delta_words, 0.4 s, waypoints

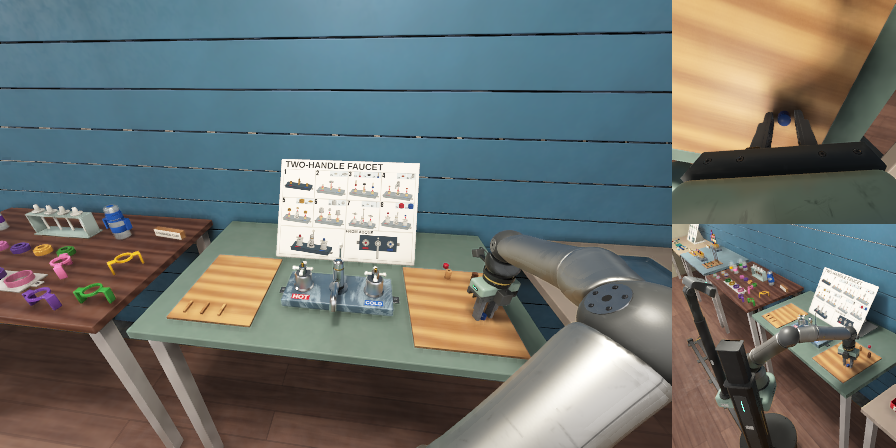R 404 571 513, 0 100 0, 97 0 22, 29. Base. Camera 595, 0 49 87, 100 0 0

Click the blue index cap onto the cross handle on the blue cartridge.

R left 1 up 8 close 29 B500500500
